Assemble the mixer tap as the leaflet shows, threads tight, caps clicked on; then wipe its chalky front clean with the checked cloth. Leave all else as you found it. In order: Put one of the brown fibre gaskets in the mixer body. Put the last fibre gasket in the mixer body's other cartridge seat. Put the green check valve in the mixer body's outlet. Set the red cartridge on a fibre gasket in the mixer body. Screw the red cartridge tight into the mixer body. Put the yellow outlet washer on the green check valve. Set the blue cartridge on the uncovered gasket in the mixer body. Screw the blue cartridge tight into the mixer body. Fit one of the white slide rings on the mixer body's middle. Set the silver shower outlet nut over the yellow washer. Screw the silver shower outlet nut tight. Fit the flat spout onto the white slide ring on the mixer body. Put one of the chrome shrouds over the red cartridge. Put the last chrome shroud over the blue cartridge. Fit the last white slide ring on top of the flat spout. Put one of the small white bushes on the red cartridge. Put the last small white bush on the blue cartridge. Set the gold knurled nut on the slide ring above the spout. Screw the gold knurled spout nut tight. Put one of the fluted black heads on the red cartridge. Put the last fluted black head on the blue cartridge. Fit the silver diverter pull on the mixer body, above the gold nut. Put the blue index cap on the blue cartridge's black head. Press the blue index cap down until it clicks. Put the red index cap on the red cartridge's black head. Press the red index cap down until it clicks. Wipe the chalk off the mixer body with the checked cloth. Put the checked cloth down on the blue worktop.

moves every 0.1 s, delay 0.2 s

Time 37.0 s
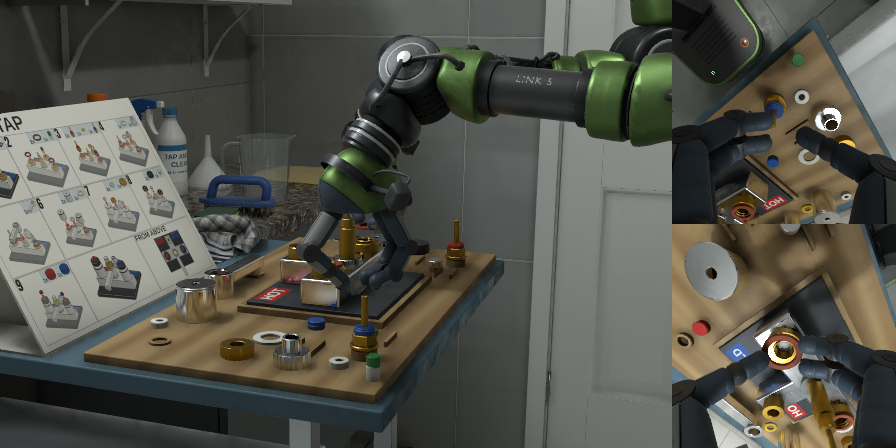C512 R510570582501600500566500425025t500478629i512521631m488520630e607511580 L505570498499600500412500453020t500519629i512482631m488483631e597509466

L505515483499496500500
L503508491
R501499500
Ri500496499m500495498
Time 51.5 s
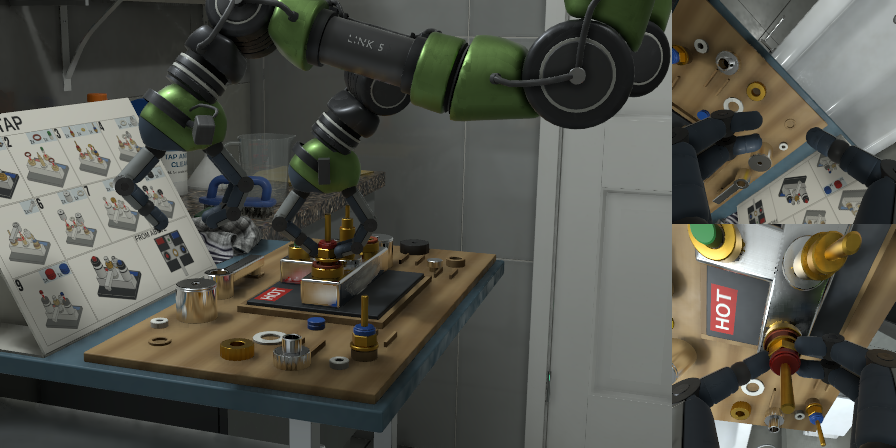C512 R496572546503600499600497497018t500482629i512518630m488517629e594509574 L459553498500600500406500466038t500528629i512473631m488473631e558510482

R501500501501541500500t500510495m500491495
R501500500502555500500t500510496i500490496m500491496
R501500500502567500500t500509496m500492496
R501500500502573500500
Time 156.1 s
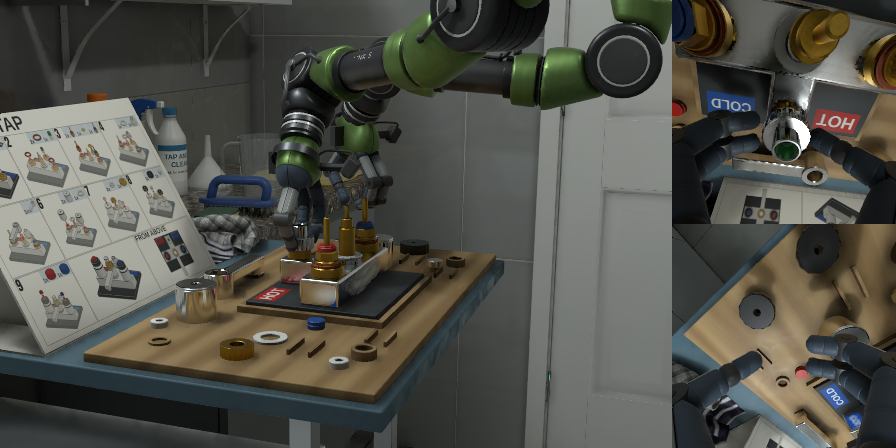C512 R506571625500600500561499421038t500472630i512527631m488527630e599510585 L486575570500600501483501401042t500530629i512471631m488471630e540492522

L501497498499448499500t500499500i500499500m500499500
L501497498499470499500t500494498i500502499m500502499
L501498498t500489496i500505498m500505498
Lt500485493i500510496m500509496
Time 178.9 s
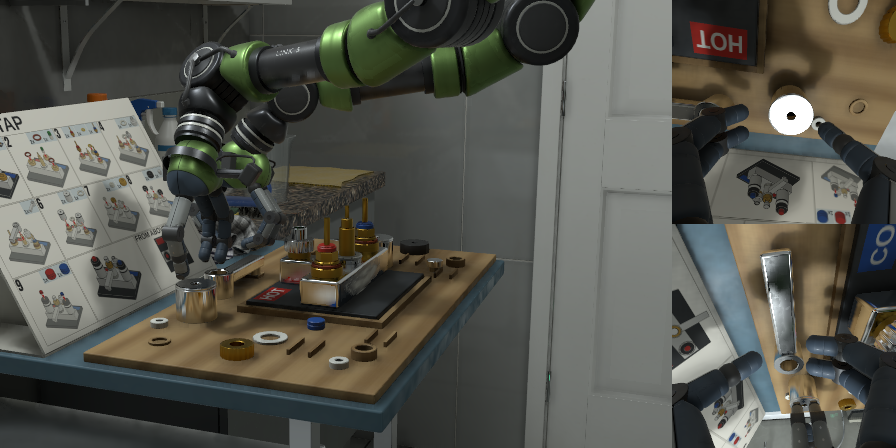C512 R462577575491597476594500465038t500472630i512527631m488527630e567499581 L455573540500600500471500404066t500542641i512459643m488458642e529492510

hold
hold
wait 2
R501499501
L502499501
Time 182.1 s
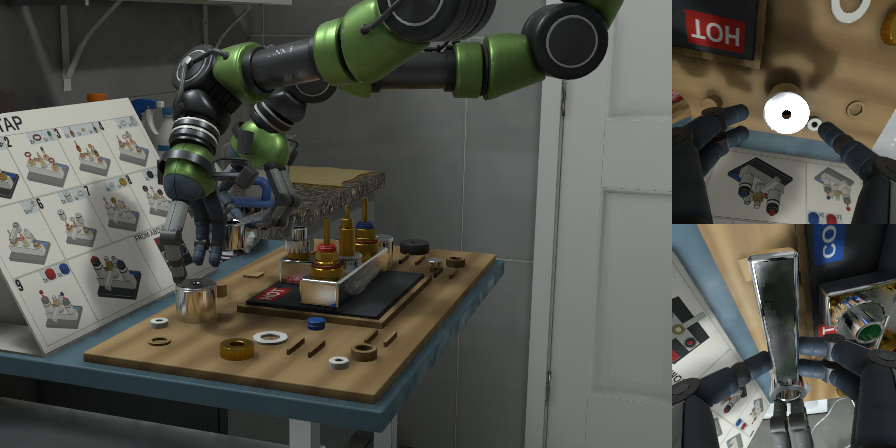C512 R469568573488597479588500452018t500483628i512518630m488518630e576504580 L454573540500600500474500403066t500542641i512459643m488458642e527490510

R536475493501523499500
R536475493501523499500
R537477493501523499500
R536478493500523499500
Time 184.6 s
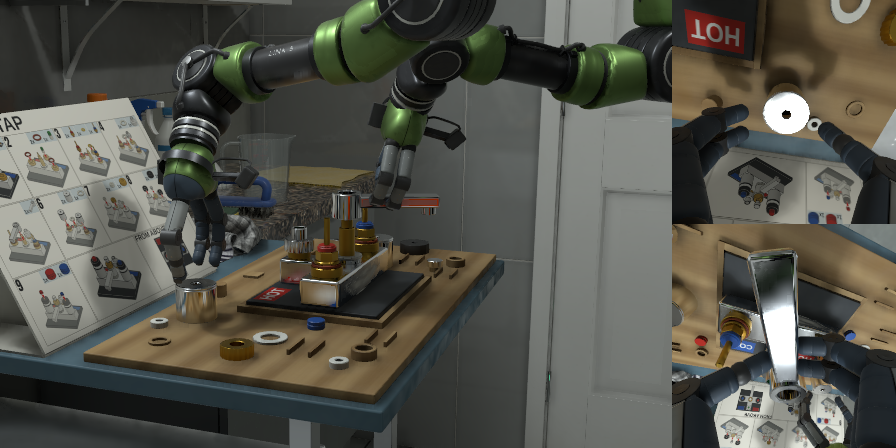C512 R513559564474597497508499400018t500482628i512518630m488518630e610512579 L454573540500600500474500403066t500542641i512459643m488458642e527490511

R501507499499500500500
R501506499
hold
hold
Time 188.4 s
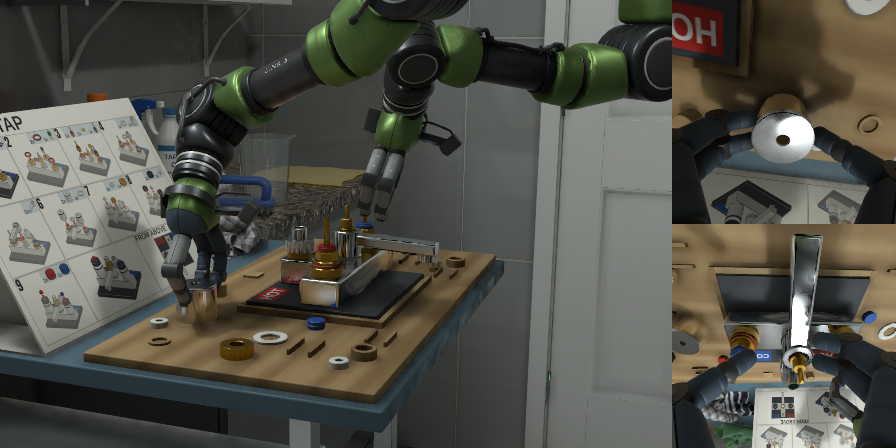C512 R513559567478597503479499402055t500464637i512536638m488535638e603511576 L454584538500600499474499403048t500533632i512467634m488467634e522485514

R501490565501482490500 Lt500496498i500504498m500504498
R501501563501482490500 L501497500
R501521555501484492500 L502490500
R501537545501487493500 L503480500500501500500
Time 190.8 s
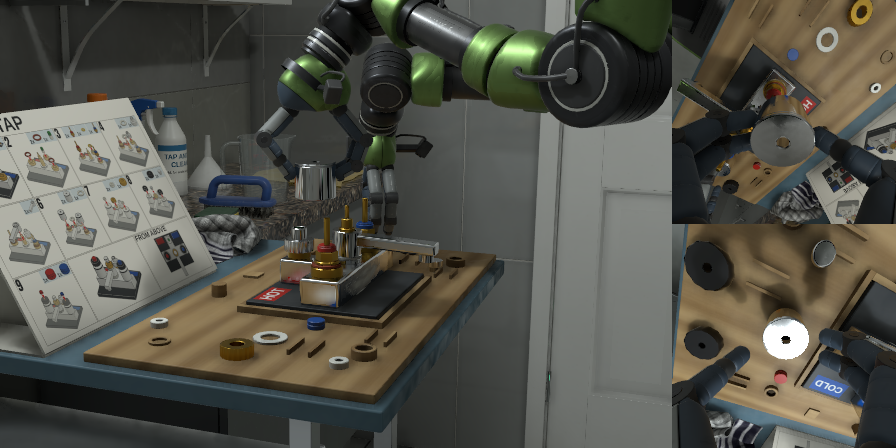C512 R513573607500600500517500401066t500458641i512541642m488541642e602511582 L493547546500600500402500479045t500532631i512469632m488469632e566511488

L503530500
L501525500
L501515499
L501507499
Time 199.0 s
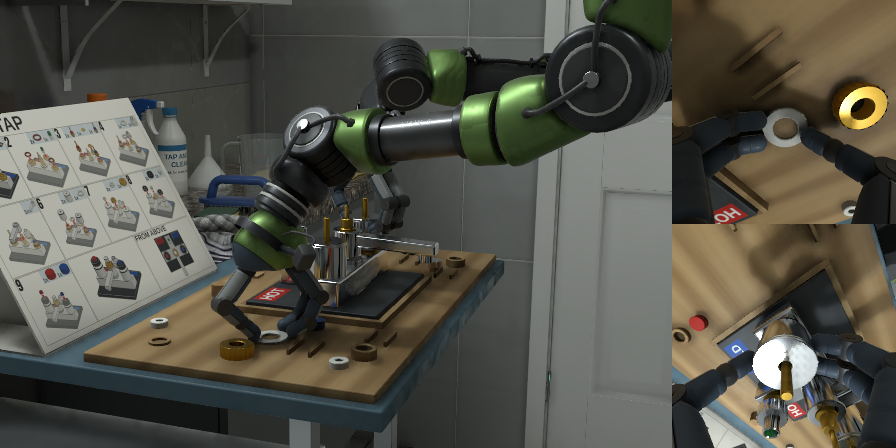C512 R509571581500600500566500425046t500468632i512532633m488531632e606511580 L480589518500600500414500449029t500523629i512477631m488478630e566511483

R501489500t500496507i500504507m500504507 L513447524500505500500
R501478501t500498501i500499497m500500497 L518444532500507500500
R501463507i500500499m500500499 L520444538500508500500
R500454516500501500500t500503497i500498498m500498498 L521445541500509499500
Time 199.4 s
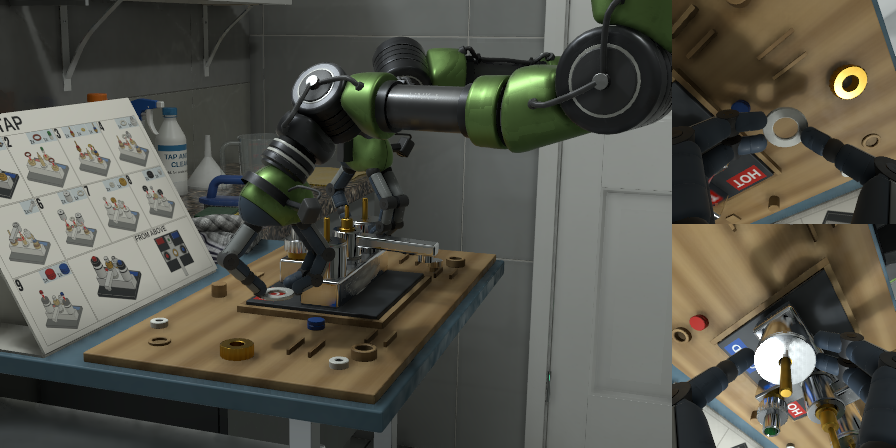C512 R508570581500600500566500425055t500464638i512536639m488536638e606511580 L482575523500600500412500453029t500523629i512477631m488478630e568511482

R499460533t500500497i500502500m500501500 L523451546500510499500
R498474549t500501500i500499499m500499499 L526459551500511499500
R498498560t500500496i500499496m500499496 L529469557500512499500
R498518563501501500500t500501500i500499500m500499500 L530478560500513500500
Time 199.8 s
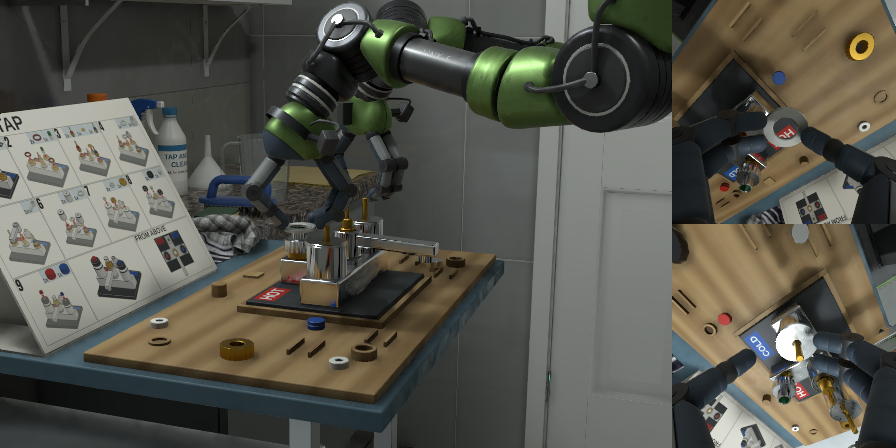C512 R508557587500600500565500424052t500465634i512534636m488534636e605511580 L489558536500600500408500462029t500523629i512477631m488478630e568511484

R498532563t500500497i500500498m500500498 L531489560500513500500
R498537562t500501499i500499499m500499499 L528498555500512500500
R497539562501501501500t500499499i500501500m500501500 L522512540501509499500
R497539560t500502499i500499499m500499499 L513524524
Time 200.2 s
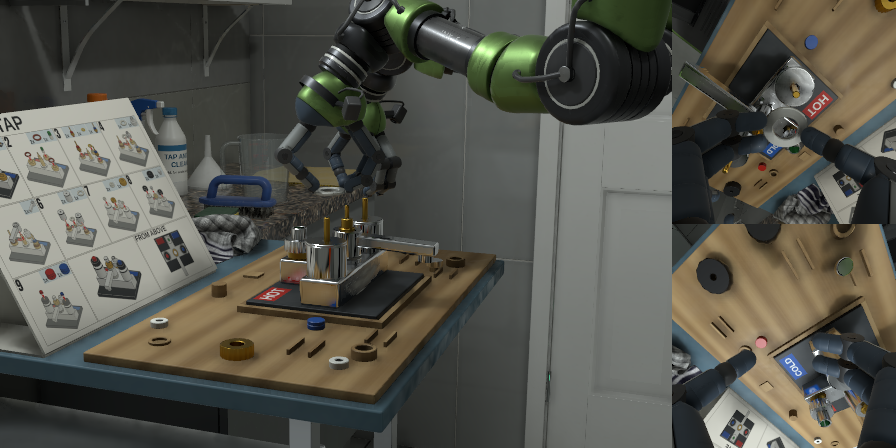C512 R507562607501600500565499424050t500466632i512533634m488533633e604511582 L498552555499600499403499475029t500523629i512477631m488478630e566510490

R498537556t500500499i500500499m500500499 L506528510
R498532549500501501500m500500499 L503525503
R499525538 L501516500
R499517527
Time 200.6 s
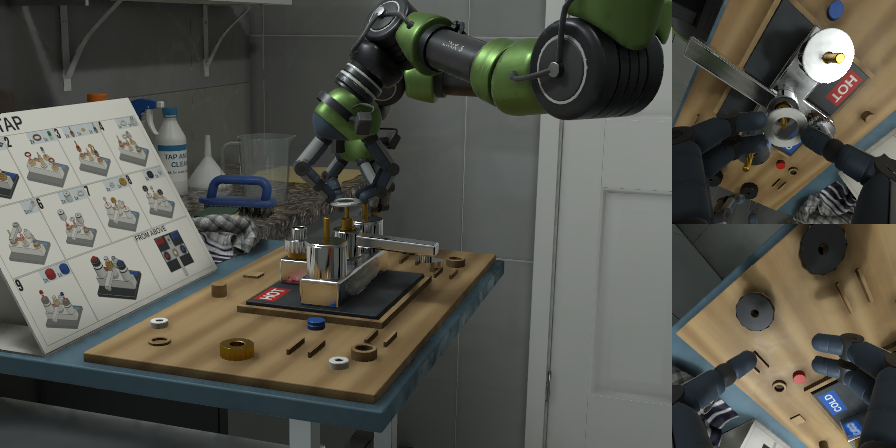C512 R506575627500600500564499423049t500467631i512532633m488532632e599510585 L502559564500600500402500481029t500523629i512477631m488478630e565509494

R500510515
hold
hold
L501499499
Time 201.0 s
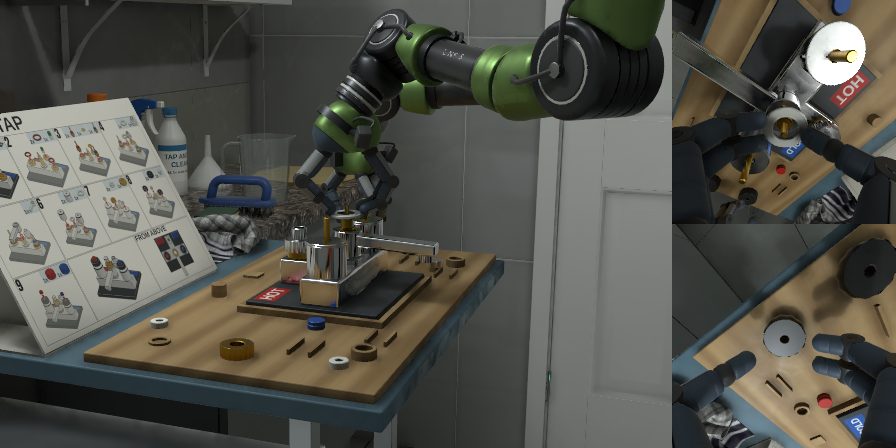C512 R505581636500600499564499423050t500466631i512533632m488533632e595509589 L502562564500600500402500481029t500523629i512477631m488478630e566510494

R501499499 Lt500494497i500504499
hold
L501501499501500501500
L501503498504500503500
L502505497507500504500
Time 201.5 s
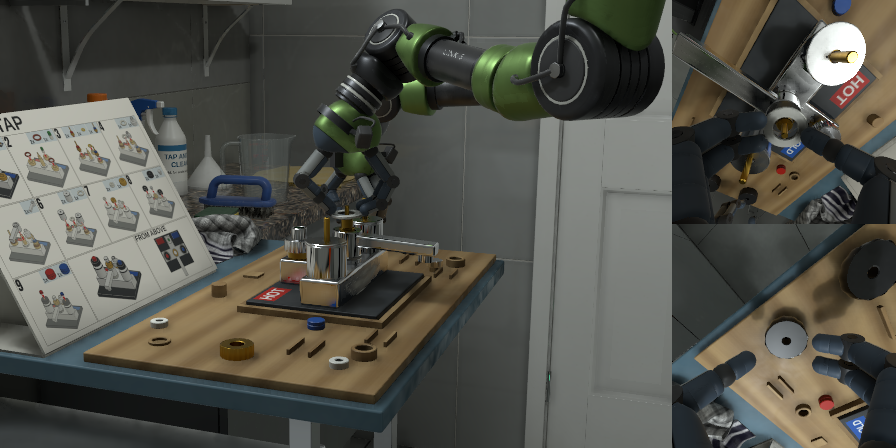C512 R505581636500600500564500423050t500466631i512533632m488533632e595509589 L502562564500600500402500481029t500523629i512477631m488478630e566510494

L502506496509500505500
L503508496508500504500
L502508497
L501507499
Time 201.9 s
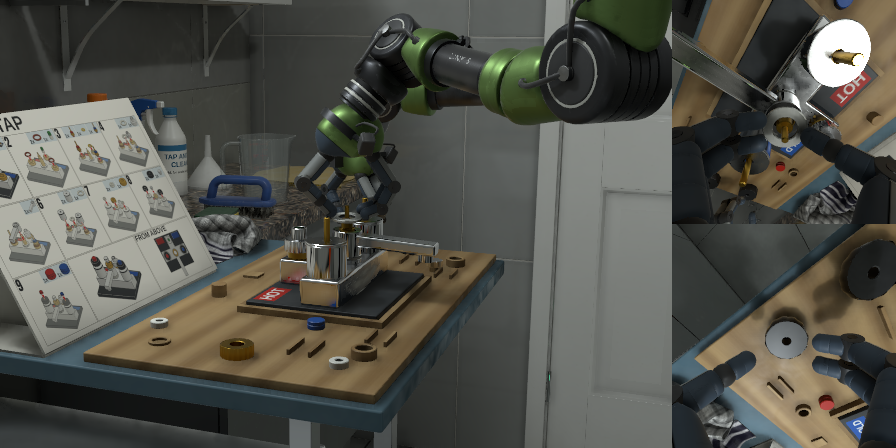C512 R505581636500600500564500423050t500466631i512533632m488533632e595509589 L502563564497600506402498481029t500523629i512477631m488478630e568510491

L500504502
L500503503499500500500
L500502503495500499500
L501501502491500499500
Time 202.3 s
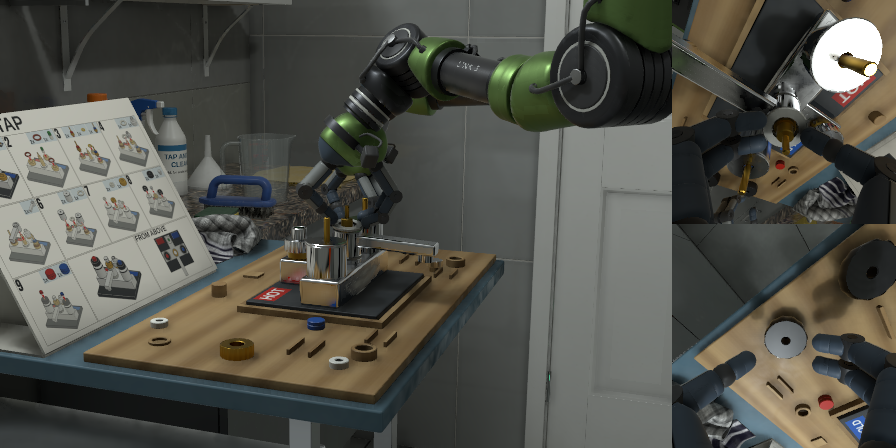C512 R505581636500600500564500423050t500466631i512533632m488533632e595509589 L503566563495599510402497481029t500523629i512477631m488478630e569511488

L501501501489500498500
L501501500490500498500
hold
hold
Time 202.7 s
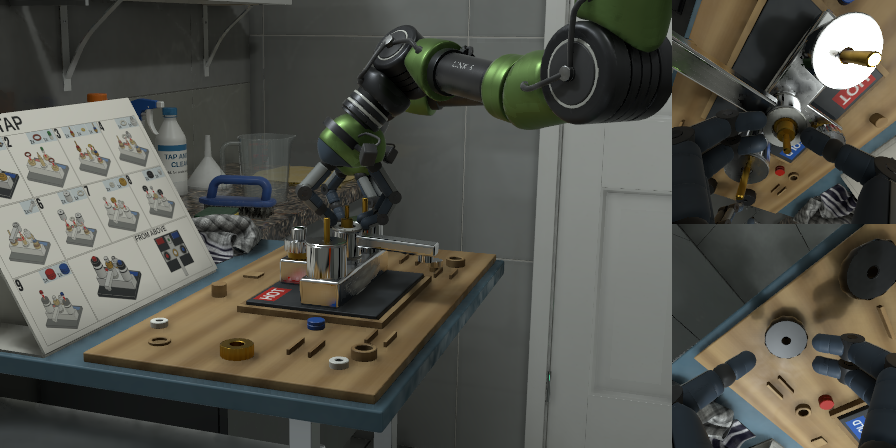C512 R505581636500600500564500423050t500466631i512533632m488533632e595509589 L503566564496600503402496481029t500523629i512477631m488478630e567510492

hold
hold
hold
Lt500496498i500503499
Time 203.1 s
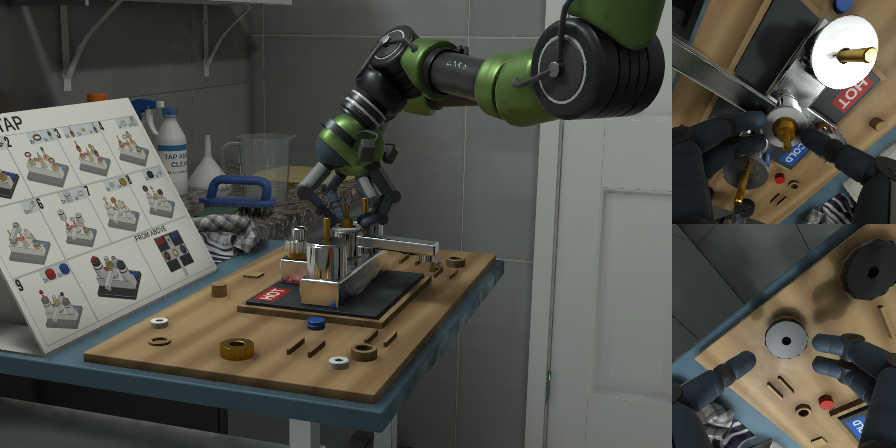C512 R505581636500600500564500423050t500466631i512533632m488533632e595509589 L502566564497600497402497481029t500523629i512477631m488477630e566509495

L501500499500501500500t500499500i500501500m500501500
Lt500501500i500499500m500499500
Lt500502500i500497500m500498500
L501498499t500504500i500496500m500496500
L501489499t500505500i500495500m500495500
L500479497500499500500t500501501i500501499m500500501
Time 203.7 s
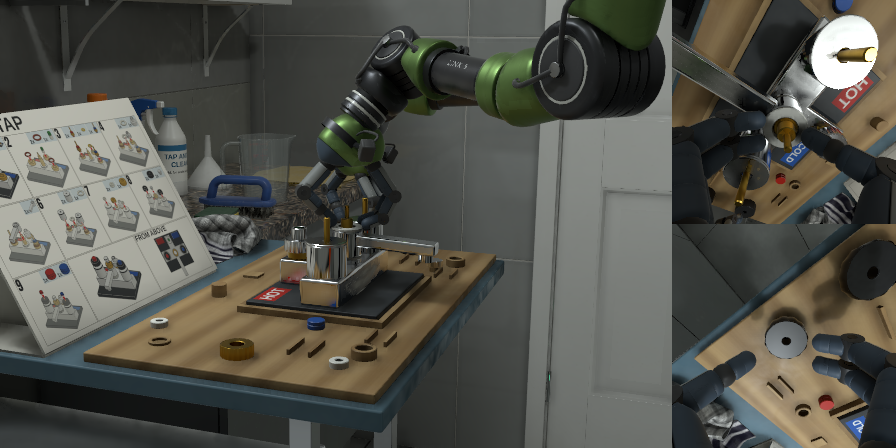C512 R505581636500600500564500423050t500466631i512533632m488533632e595509589 L503567564497600497402497482031t500524628i512475631m488476630e566510495

L500471488500493500500t500497500i500504499m500503500
L500470478501486500500t500498501m500503500
L500477469501480500500t500499500i500501499
L499485464501477500500t500497499i500503499m500503499
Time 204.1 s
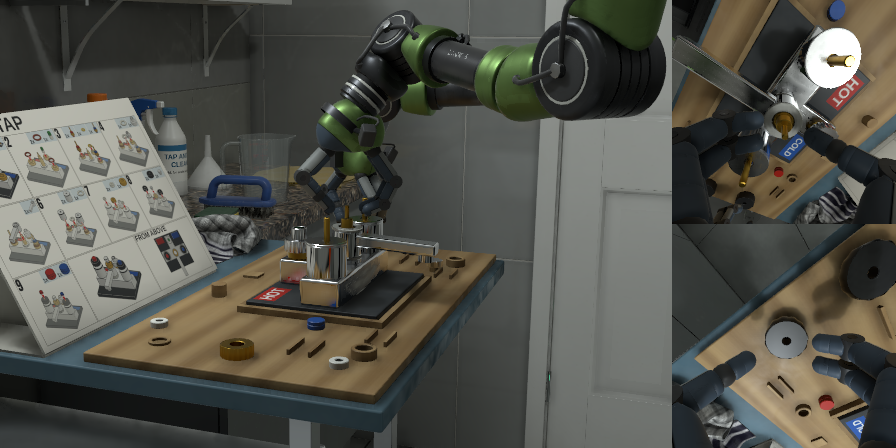C512 R505581636500600500564500423050t500466631i512533632m488533632e595509589 L502560563497600497402497479033t500525629i512475631m488476631e566510494

L499494461501475500500t500499500i500501500m500501500
L498499461501474500500t500497499i500502500m500502499
L499507460500474500500t500499501i500501501m500501500
L499513461500474500500t500499500i500501500
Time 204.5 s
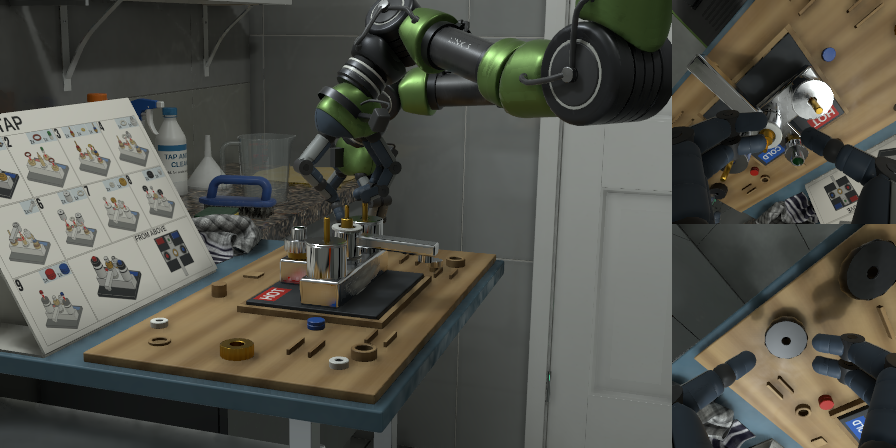C512 R505581636500600500564500423050t500466631i512533632m488533632e595509589 L502556552498600498411497455029t500523629i512478630m488478630e567510490

L499518461500474500500t500501501i500500501m500500501
L499520460500474500500t500500501
L499520460500474500500
L499521460500475500500
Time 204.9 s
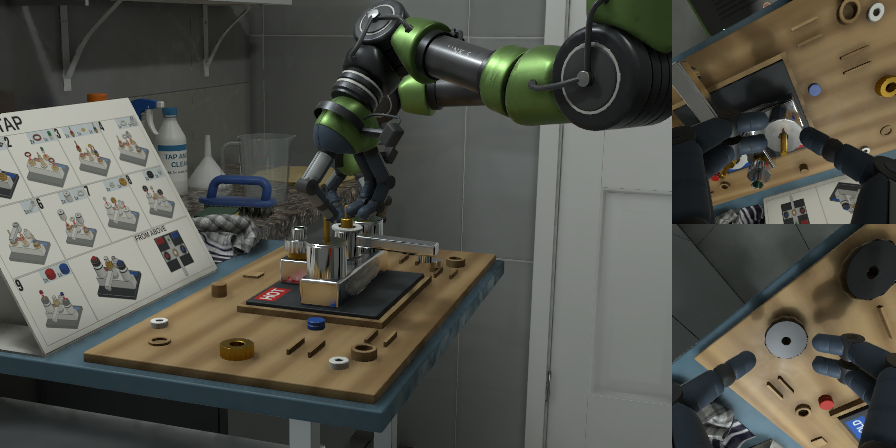C512 R505581636500600500564500423050t500466631i512533632m488533632e595509589 L501560539498600499428498431027t500523629i512478631m488478631e569511486

L499521460501475500500
L499520461501474500500
L499520461500474500500
L499521461500474500500
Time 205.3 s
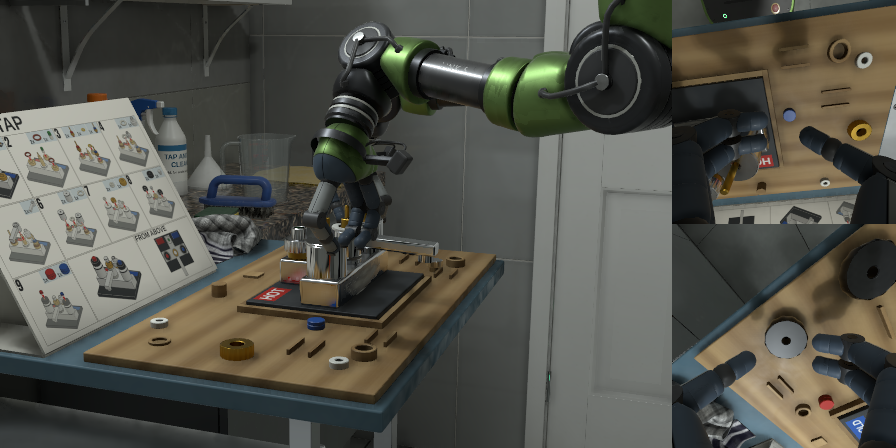C512 R505581636500600500564500423050t500466631i512533632m488533632e595509589 L501567527499600499450499414027t500522630i512478631m488478631e571511482

L499521461500474500500
L499521461500474500500
L500520460500474500500
L500520461500475500500
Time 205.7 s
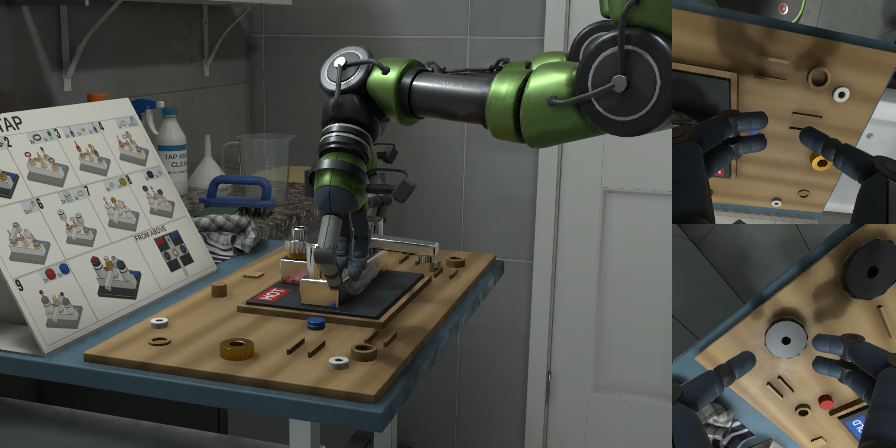C512 R505581636500600500564500423050t500466631i512533632m488533632e595509589 L500574514500600500477500403027t500522630i512478631m488478631e573512480

L500519464500477500500
L499516468500479500500
L500513475500484500500
L500509482500488500500
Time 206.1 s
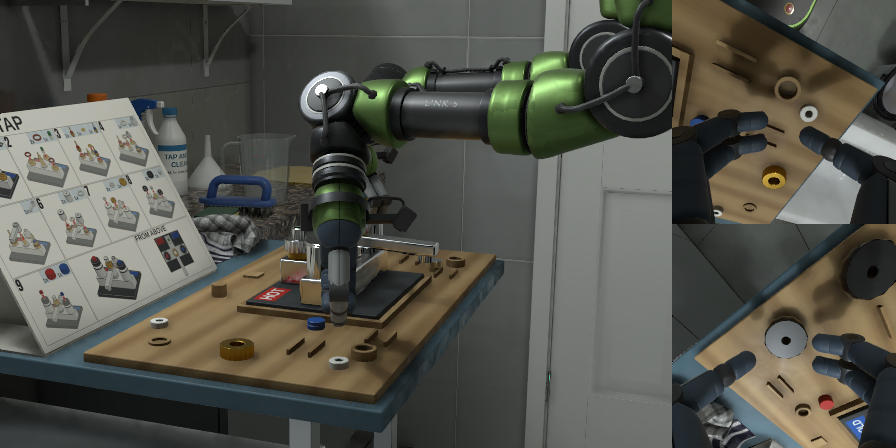C512 R505581636500600500564500423050t500466631i512533632m488533632e595509589 L500580502500600500504500400027t500522630i512478631m488478631e574512478

L500505490
L500502495
hold
hold
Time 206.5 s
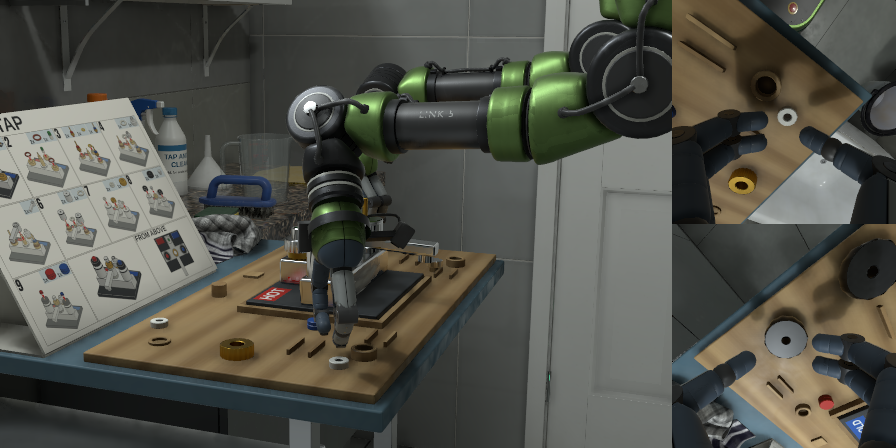C512 R505581636500600500564500423050t500466631i512533632m488533632e595509589 L499583496500600500517500401027t500522630i512478631m488478631e574512478

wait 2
L501505498500497500500
L502511497500494500500
L502517497500493500500
L501519498
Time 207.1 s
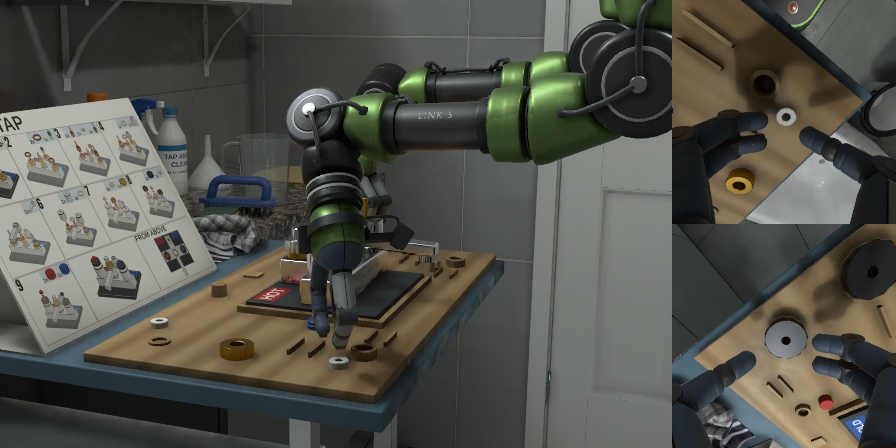C512 R505581636500600500564500423050t500466631i512533632m488533632e595509589 L499584496500600500519500402027t500522630i512478631m488478631e574512478

L501516499500497500500
L501511499t500495500i500505500m500505500
L501505500500500501500t500494500
L501502500500501501500t500494499i500506499m500506499
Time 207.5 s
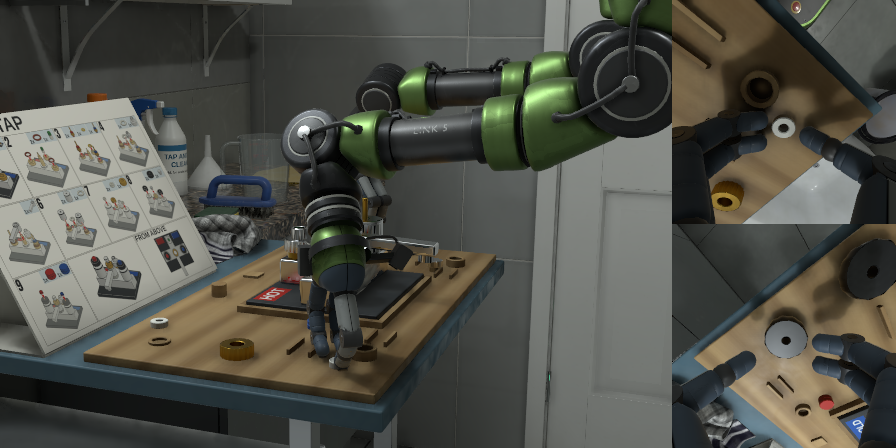C512 R505581636500600500564500423050t500466631i512533632m488533632e595509589 L500590495500600500524500403027t500522630i512478631m488478631e572512479

Lt500494500i500506500m500506500
L501501500500501500500t500495500i500505500m500505500
Lt500500499i500500499m500505500
Lt500501500i500500499m500505500
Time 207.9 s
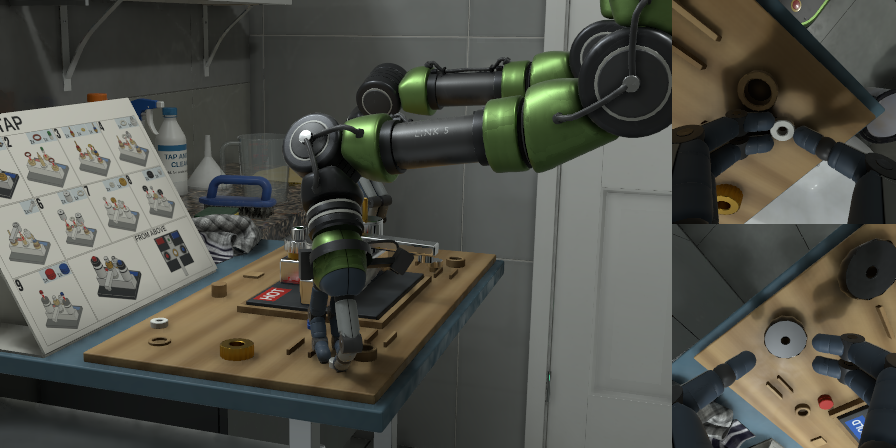C512 R505581636500600500564500423050t500466631i512533632m488533632e595509589 L500590495500600500524500403015t500517630i512484631m488485631e572512479

Lt500499499i500502499m500501499
L501499500t500496499i500504499m500501499
L501491500t500494498i500505499m500502498
L501481501500501500500t500493497i500505498m500503498
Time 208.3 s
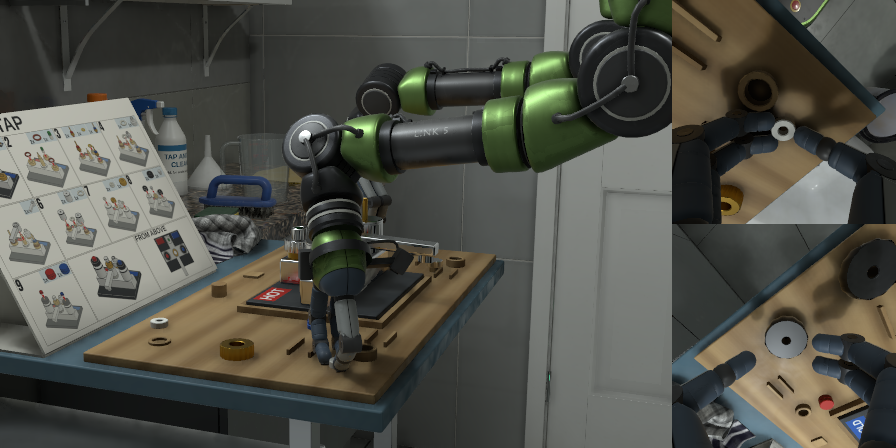C512 R505581636500600500564500423050t500466631i512533632m488533632e595509589 L500590495500600499523500403014t500517629i512484631m488488631e572512479

L500469505500505500500
L500463511500511500500i500506497m500504498
L499466518500517500500
L499474523500522500500
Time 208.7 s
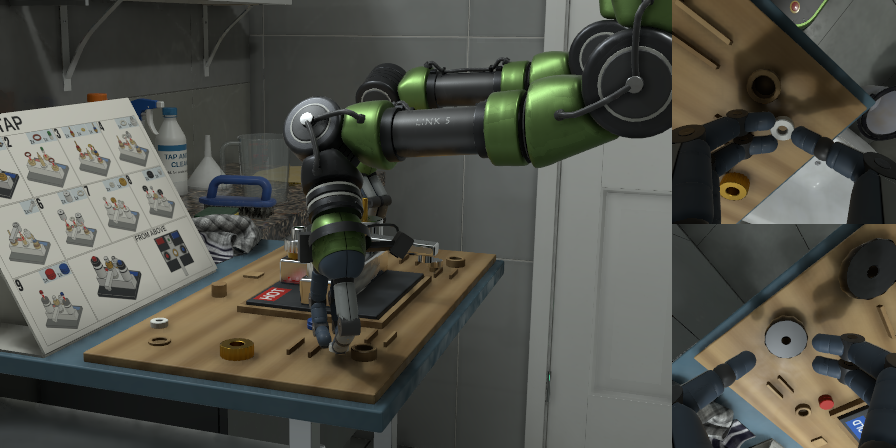C512 R505581636500600500564500423050t500466631i512533632m488533632e595509589 L499584496500600500521500402012t500515629i512484631m488488631e573512479

L499481525500524500500
L499485526500525500500t500496499m500503498
L499486526500525500500t500497499i500505497
L499486527501526500500
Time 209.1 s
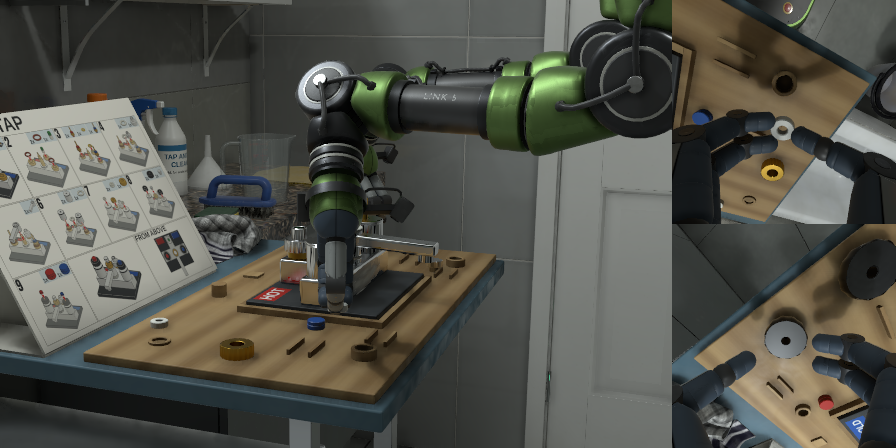C512 R505581636500600500564500423050t500466631i512533632m488533632e595509589 L499576504500600500497500400012t500515629i512484631m488488631e574512478

L499485527501526500500i500505498
L499485526500526500500
L499485526500525500500
L498486527500525500500
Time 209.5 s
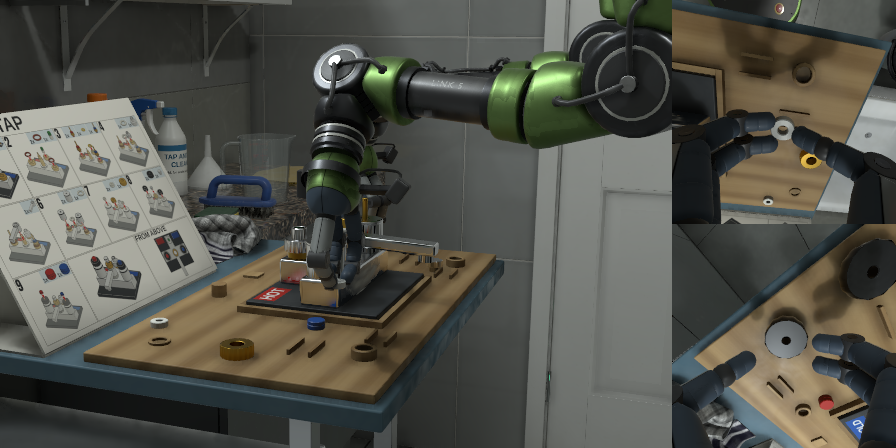C512 R505581636500600500564500423050t500466631i512533632m488533632e595509589 L498571512500600500469500405012t500515629i512484631m488488631e574512479

L498486527501526500500
L498486526501526500500
L499486526501526500500
L499486526500525500500
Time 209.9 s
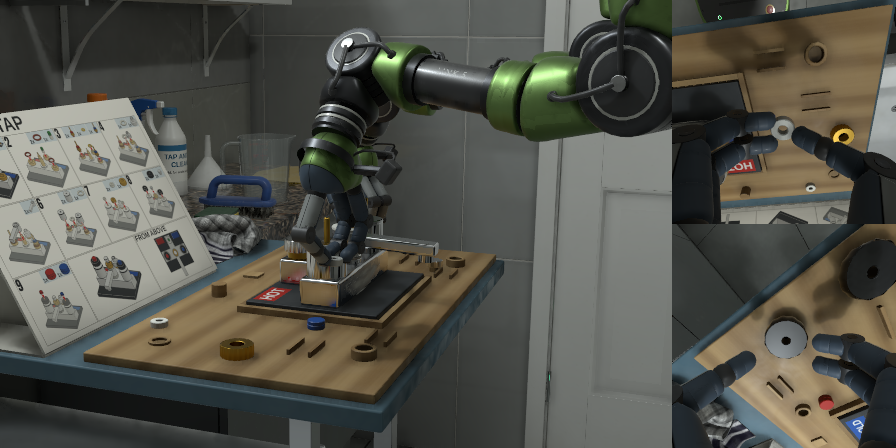C512 R505581636500600500564500423050t500466631i512533632m488533632e595509589 L497567521500600500444500417012t500515629i512484631m488488631e573512480

L499485526500525500500
L499485527500526500500
L499485527501526500500
L499486527501526500500
